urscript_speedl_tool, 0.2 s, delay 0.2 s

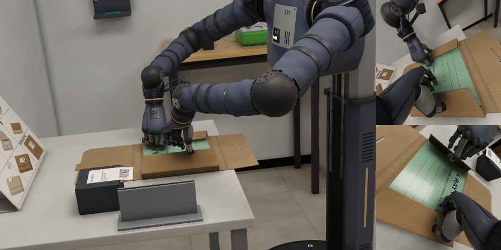R -133 609 1536, 0 94 33, -3 33 -94, 3, tips 17 32 105, 19 56 106, 6 43 74, -10 40 66, -21 39 59. L -57 569 1358, 4 100 1, 41 -1 -91, 13, tips 17 -27 106, 18 -66 108, 6 -43 74, -10 -41 66, -22 -39 59. Camera 616, -3 34 94, 100 9 0

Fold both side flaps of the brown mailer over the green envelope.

speedl(in_tool([0.000, 0.000, 0.000, 0.00, 0.00, 0.00]), a=5) # right
rq_move(238) # right
set_thumb([0.000, 0.000, 0.000]) # right
set_index([0.000, 0.010, 0.004]) # right
set_middle([0.000, 0.000, 0.000]) # right
set_ring([0.000, 0.000, 0.000]) # right
set_little([0.000, 0.000, 0.000]) # right
speedl(in_tool([0.090, 0.063, -0.012, 0.28, 0.23, -0.59]), a=5) # left
rq_move(219) # left
set_thumb([0.000, 0.000, 0.000]) # left
set_index([0.000, 0.000, 0.000]) # left
set_middle([0.000, 0.000, 0.000]) # left
set_ring([0.000, 0.000, 0.000]) # left
set_little([0.000, 0.000, 0.000]) # left
